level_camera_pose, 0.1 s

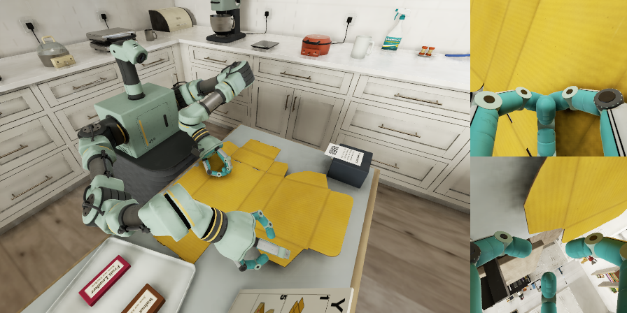R 84 453 224, 78 63 3, 57 -72 40, 40, tips 0 -28 133, 24 14 132, -24 14 133. L -29 531 534, 57 59 -57, -82 38 -43, 0, tips 0 5 132, 5 -7 133, 8 2 121. Base. Camera 555, 0 64 76, 100 1 0
R521613306578563503557428540040t500500500i500500500m500500500 L493633384557559443418538457000t500500500i500500500m500500500 B500500500

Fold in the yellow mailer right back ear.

R523621305579562502557426535040 L494636383559559445419540457000t500499498i495504496m491497510
